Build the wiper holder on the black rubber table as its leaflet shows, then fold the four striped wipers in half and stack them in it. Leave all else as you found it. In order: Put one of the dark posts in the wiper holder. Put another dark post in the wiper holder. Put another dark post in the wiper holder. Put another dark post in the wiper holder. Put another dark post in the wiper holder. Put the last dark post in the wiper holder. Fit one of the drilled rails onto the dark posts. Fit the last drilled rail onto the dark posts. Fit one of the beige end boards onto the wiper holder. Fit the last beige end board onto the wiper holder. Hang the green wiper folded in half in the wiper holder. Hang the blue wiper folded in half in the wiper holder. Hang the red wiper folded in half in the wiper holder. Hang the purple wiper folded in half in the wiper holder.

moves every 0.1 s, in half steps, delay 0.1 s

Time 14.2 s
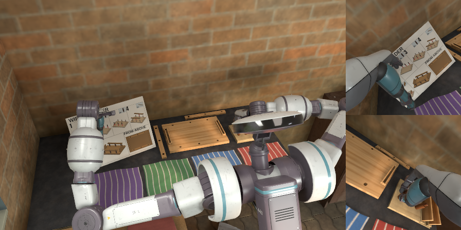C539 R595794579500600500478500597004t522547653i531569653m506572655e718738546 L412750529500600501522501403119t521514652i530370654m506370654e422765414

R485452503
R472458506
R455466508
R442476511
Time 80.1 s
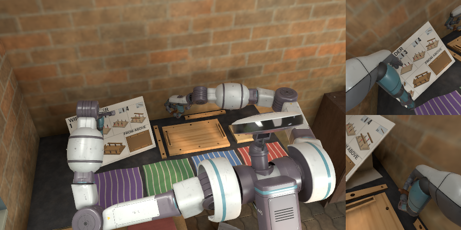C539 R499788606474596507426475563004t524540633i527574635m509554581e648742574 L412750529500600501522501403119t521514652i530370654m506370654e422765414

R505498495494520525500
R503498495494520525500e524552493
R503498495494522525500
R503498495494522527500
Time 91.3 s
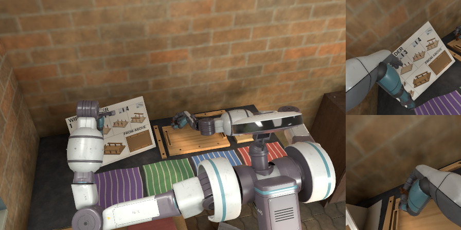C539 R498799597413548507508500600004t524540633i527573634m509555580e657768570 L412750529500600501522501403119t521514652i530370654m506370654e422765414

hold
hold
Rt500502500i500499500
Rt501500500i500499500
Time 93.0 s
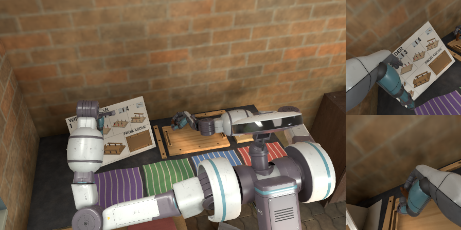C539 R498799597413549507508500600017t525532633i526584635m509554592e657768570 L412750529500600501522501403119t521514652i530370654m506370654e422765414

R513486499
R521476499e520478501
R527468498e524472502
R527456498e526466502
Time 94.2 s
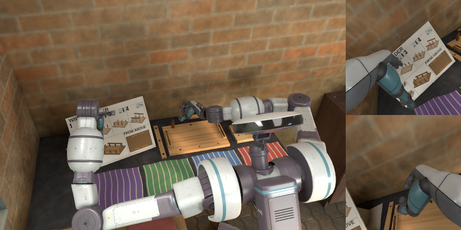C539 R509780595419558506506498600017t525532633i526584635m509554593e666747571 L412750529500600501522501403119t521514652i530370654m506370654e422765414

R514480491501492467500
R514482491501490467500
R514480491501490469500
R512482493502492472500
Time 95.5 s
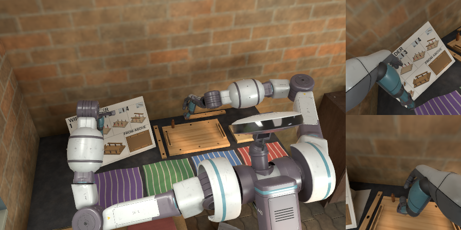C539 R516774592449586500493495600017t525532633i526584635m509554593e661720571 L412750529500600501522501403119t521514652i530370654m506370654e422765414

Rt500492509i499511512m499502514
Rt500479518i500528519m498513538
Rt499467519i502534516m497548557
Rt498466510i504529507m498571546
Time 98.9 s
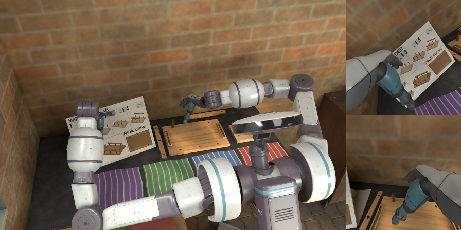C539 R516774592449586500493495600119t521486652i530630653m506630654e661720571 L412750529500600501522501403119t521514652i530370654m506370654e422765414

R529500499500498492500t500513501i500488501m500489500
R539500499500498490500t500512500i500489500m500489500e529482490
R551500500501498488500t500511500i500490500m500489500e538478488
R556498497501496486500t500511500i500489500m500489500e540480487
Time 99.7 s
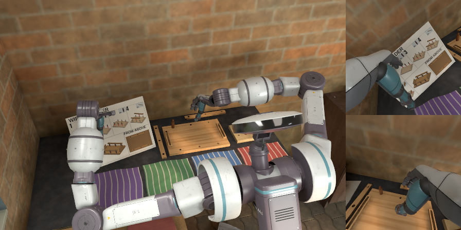C539 R533774591462592500489495599070t522513653i530603655m506606654e673713567 L412750529500600501522501403119t521514652i530370654m506370654e422765414

R558496499500496484500t500509500i500489500m500488500
R558502497500496484500t500508500i500489500m500489500
R558500497502496484500t500508500i500495500m500489500e539484482
R558500497501496486500t500508500i500494500m500496500e537480480
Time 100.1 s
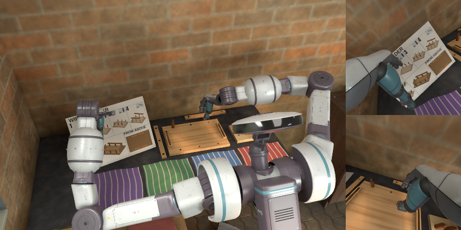C539 R546775590472596499486496599045t522525653i530590655m506591654e681711564 L412750529500600501522501403119t521514652i530370654m506370654e422766414

R558500497499496485500t500502500i500496500m500496500
R558502497499496485500t500503500m500498500
R558502497500496484500i500498499m500498500
R558500497502496484500t501510498i500493498m500496499
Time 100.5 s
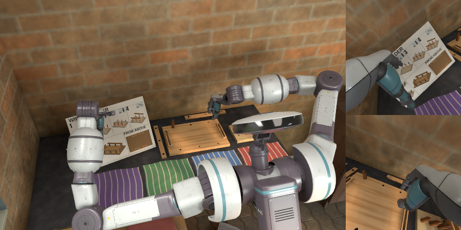C539 R558775590481598499482497598033t522530653i530584655m506585654e689709560 L412750529500600501522501403119t521514652i530370654m506370654e422765414

R558500497502496484500t500501500i501500500m500499500e534488479
R558500497501496486500t500505499i500497500m500499500e534488477
R558500497499498485500t499496501i500504501m500501501e532490479
R558502497499498485500e534494479
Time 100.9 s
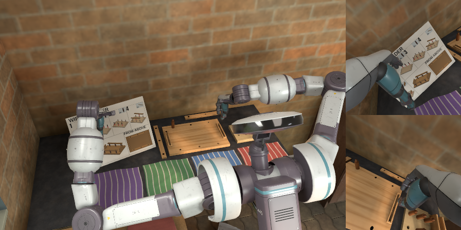C539 R572775589493600500479498598025t522536653i530581654m506582654e698707554 L412750529500600501522501403119t521514652i530370654m506370654e422765414

R557504493501496488500e538498476
R558506489500498492500e543504473
R559510485e550512471
R557512482500500498500e550516469
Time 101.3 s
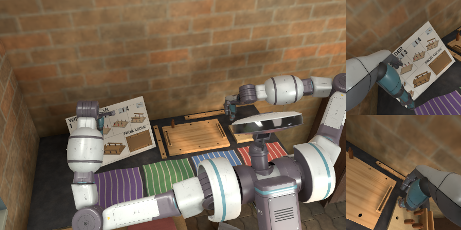C539 R582776588499600500478500597030t521533653i530583654m506583655e704707551 L412750529500600501522501403119t521514652i530370654m506370654e422766414

R557512483e553518465
R557512482e554522463
R557510483e555518459
R555514482
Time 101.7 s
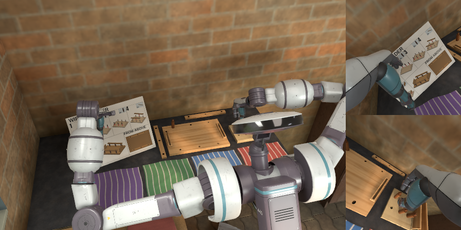C539 R594778584500600501478499597030t521533653i530583654m506583655e716711544 L412750529500600501522501403119t521514652i530370654m506370654e422766414

R548522487
R539532493
R523546497
R513554499
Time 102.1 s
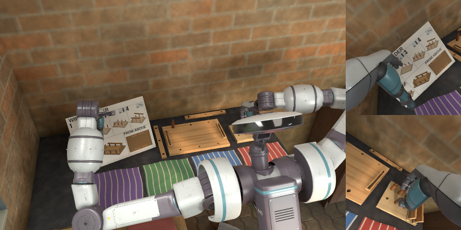C539 R604782581500600501478499597030t521533653i530583654m506583655e725716536 L412750529500600501522501403119t521514652i530370654m506370654e422766414

R504556501e501516504
R502548500e494514507
R500534500e497510505
R500526498
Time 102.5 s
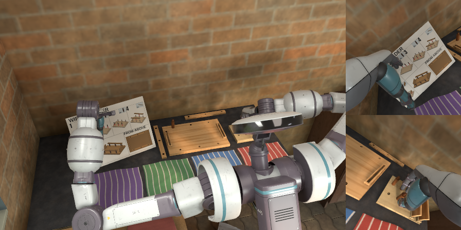C539 R606794581500600500478500597030t521533653i530583654m506583655e726721537 L412750529500600501522501403119t521514652i530370654m506370654e422765414

R500514500
hold
hold
hold
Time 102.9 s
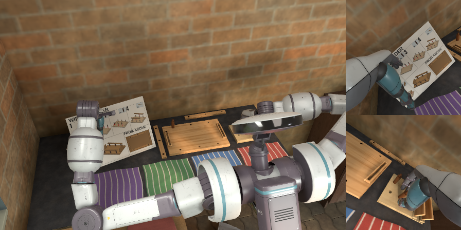C539 R606796581500600500478500597030t521533653i530583654m506583655e726721537 L412750529500600501522501403119t521514652i530370654m506370654e422765414

Rt500504500i500497500m500496500
Rt500506500i500496500m500495500
Ri500496500m500495500
Rt500505500i500495500m500494500
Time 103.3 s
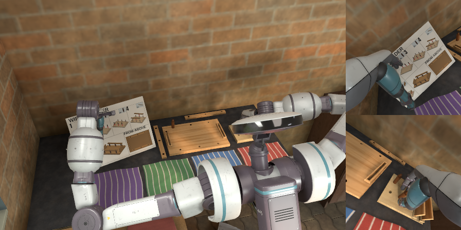C539 R606796581500600500478500597025t521535653i530581654m506580655e726721537 L412750529500600501522501403119t521514652i530370654m506370654e422765414

Rt500504500i500496500m500495500
Rt500504500i500495500m500494500
Rt500504500i500495500m500494500
Rt500504500i500495500m500494500
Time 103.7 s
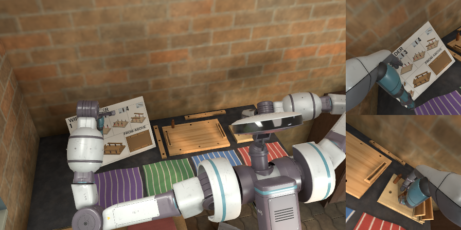C539 R606796581500600500478500597014t522541653i530576655m506574655e726721537 L412750529500600501522501403119t521514652i530370654m506370654e422765414

Rt500499500i500495500m500500499
Ri500495500
Rt500502499i500499500m500498499
Rt501515496i500494497m500493498
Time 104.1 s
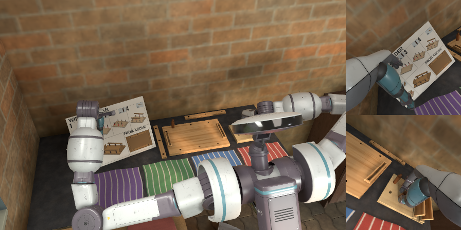C539 R606796581500600500478500597011t522540654i530571655m506572655e726721537 L412750529500600501522501403119t521514652i530370654m506370654e422765414

Rt502524492i499489495m500490497
Rt502524492i499487495
Rm501490496
Rt501520493
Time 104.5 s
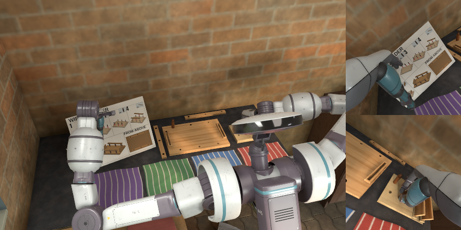C539 R606796582500600500478500597004t522545653i530569654m505571655e726721537 L412750529500600501522501403119t521514652i530370654m506370654e422765414

Rm502489495
hold
hold
R500490500
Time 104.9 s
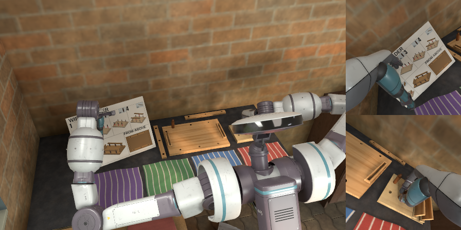C539 R606796582500600500478500597004t522545653i530568654m505571655e726721537 L412750529500600501522501403119t521514652i530370654m506370654e422765414

R500478500
R500462500
R496452499
R482448498
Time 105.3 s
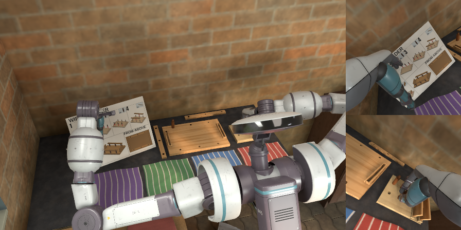C539 R606792582500600500478500597004t522545653i530568654m505571655e726720537 L412750529500600501522501403119t521514652i530370654m506370654e422765414

R466454496e471464520
R448464494498500500500e453460534
R435472495e445464543
R430484500e435474549
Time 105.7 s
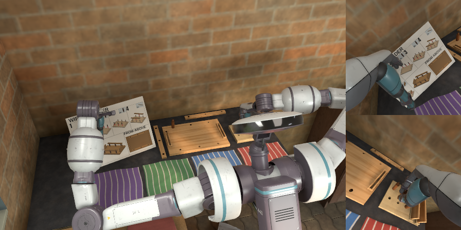C539 R600783581500600500478500597004t522545653i530568654m505571655e721714540 L412750529500600501522501403119t521514652i530370654m506370654e422765414

R430492508e433480548
R430500519t500520493i500490496m501488494e430484547
R429506523e430488545
R429506525e433490542
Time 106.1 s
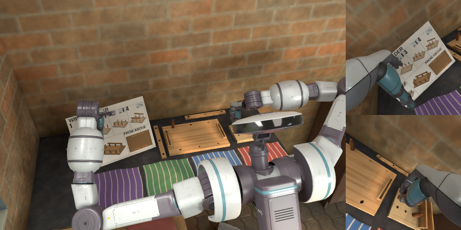C539 R586781582500600499478501598004t522545653i530568654m505571655e707709550 L412750529500600500522500403119t521514652i530370654m506370654e422765414

R431506523t500521493i499490496m502487494e432490538
R431508523t500519493i499491496e430492535
R431508523
R431508525
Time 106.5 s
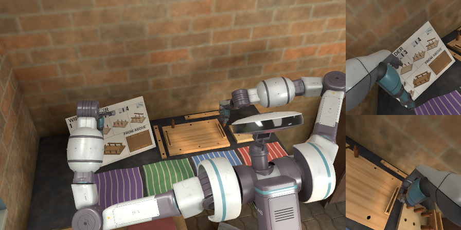C539 R572782587500600499478501597004t522546653i531567653m506572655e693707558 L412750529500600500522500403119t521514652i530370654m506370654e422765414

R431506525t500521492i499491496m501486493
R431506525e433498525
R431506523t501524491i499489496m501485493e431500523
R431504523t501526490i499487495m501484492e430500521
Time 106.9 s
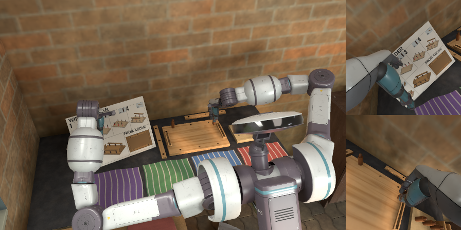C539 R556784592500600499478501597004t522546653i531567653m506572655e675707565 L412750529500600500522500403119t521514652i530370654m506370654e422765414

R431508523t501528488i499486494m501483491e432504519
R431506525e430504517
R431508525e433506515
R431506525e433508513
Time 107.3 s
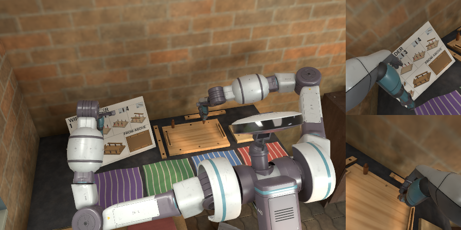C539 R543785596500600499478501597002t522546653i531566653m505572655e664708568 L412750529500600500522500403119t521514652i530370654m506370654e422765414

R431506523t501524490i498490495e434508511
R443514517t501525490i498489495e444514510
R456518512t501527489i498488495m502482491e457512507
R476526505
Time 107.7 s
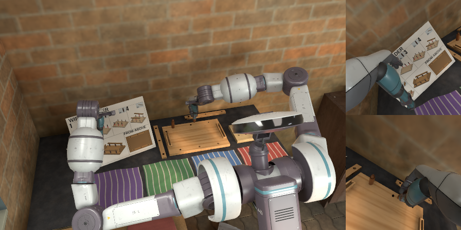C539 R530786601500600499478501597002t522546652i530566653m505572655e650709570 L412750529500600501522501403119t521514652i530370654m506370654e422765414

R489522502t501524491i499489496m502483491
R496514499t500517494i499493498m502485492
hold
hold
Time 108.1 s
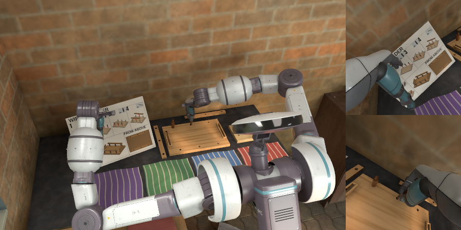C539 R526791602500600499478501597003t522546653i530566653m505572655e647712571 L412750529500600501522501403119t521514652i530370654m506370654e422765414

Rt500519493i499494497
hold
hold
R499502504
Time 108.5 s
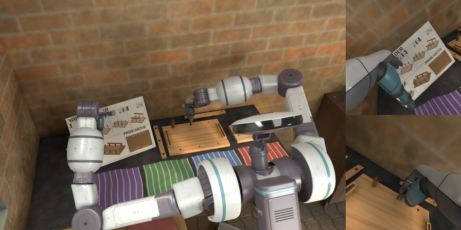C539 R526791602500600500478500597003t522546653i530566653m506572655e647712571 L412750529500600501522501403119t521514652i530370654m506370654e422765414

R499506504
R500508502
R500510500i499495498m501483491
R500510500
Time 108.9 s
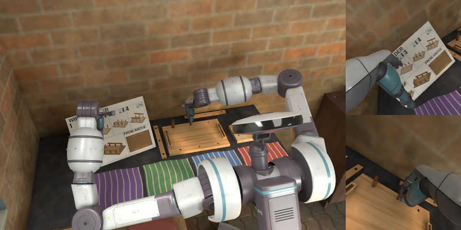C539 R526792602500600500478500597003t522546653i530566653m506572655e647713571 L412750529500600501522501403119t521514652i530370654m506370654e422765414

R500510500
R500510500
R500510500
R500510500
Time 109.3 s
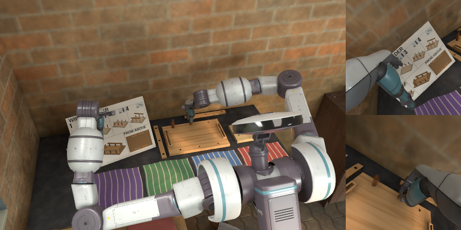C539 R526794602500600500478500597003t522546653i530566653m506572655e646714571 L412750529500600501522501403119t521514652i530370654m506370654e422765414

R500508500
R500506500
R500506500
R500506502
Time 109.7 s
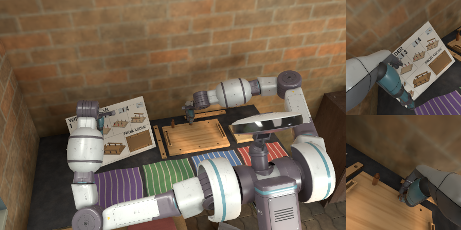C539 R526796602500600500478500597003t522546653i530566653m506572655e646715572 L412750529500600501522501403119t521514652i530370654m506370654e422765414

R500506500t501520493
R502508500t502523491i499493497m501482490e500500500
R502510500t502526490i499491497e500500500
R501512502t503527489i499490496m501481490
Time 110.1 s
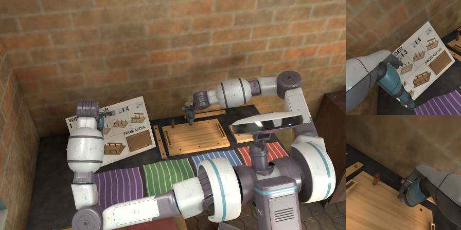C539 R526796602500600500478500597003t522546653i530566653m506572655e646715572 L412750529500600501522501403119t521514652i530370654m506370654e422765414

R500514502
R501516502
R502518500
hold
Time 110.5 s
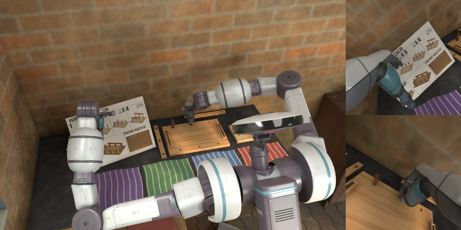C539 R526796602500600500478500597003t522546653i530566653m506572655e646715572 L412750529500600501522501403119t521514652i530370654m506370654e422765414

R500502502500500500500
R501502502
hold
hold
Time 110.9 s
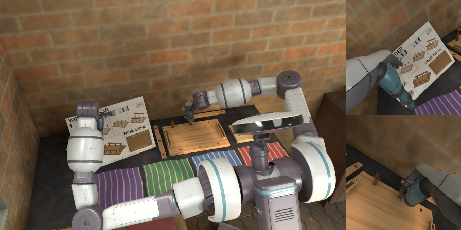C539 R526796602500600500477500597003t522546653i530566653m506572655e646715572 L412750529500600501522501403119t521514652i530370654m506370654e422766414

Ri499491496m501480489
hold
hold
R502502500
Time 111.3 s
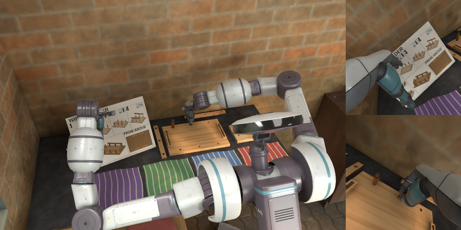C539 R526796602500600500477500597003t522546653i531566653m506572655e646715572 L412750529500600501522501403119t521514652i530370654m506370654e422765414

R502500500
R500498502
R500496502t502524490i499493497m501481489
R500494500t501518494i499497499m500484492
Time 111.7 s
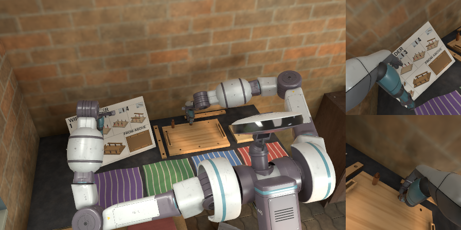C539 R526796602500600500478500597003t522546653i531566653m506572655e646715572 L412750529500600501522501403119t521514652i530370654m506370654e422765414

hold
R500496500m500483491
Rt501517494
hold
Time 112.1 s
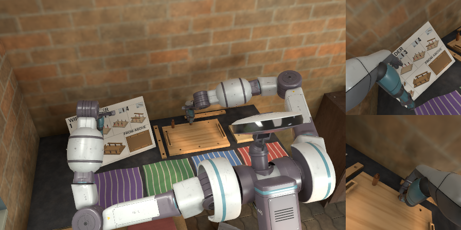C539 R526795602500600500478500597003t522546653i530567653m504571655e647715572 L412750529500600501522501403119t521514652i530370654m506370654e422765414

hold
hold
R500496500
R500492500
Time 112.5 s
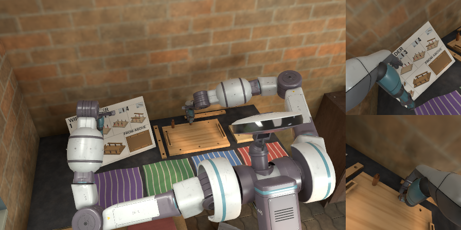C539 R526795602500600500478500597003t523546653i530567653m504571655e647715572 L412750529500600501522501403119t521514652i530370654m506370654e422765414

R500488500
R502488500
R500488500
R500490502
